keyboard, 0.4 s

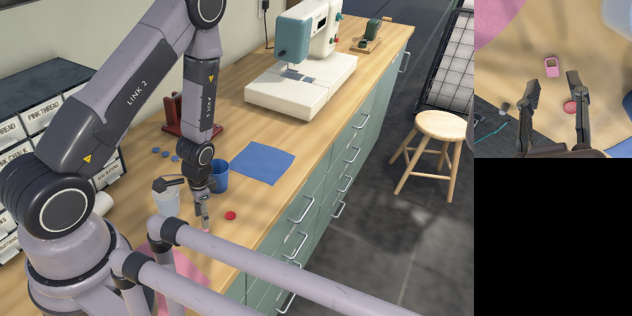R -87 632 556, 0 100 0, -45 0 89, 34. Camera 684, 0 63 78, 100 0 0

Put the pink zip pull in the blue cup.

> a2 f26 s2 e7
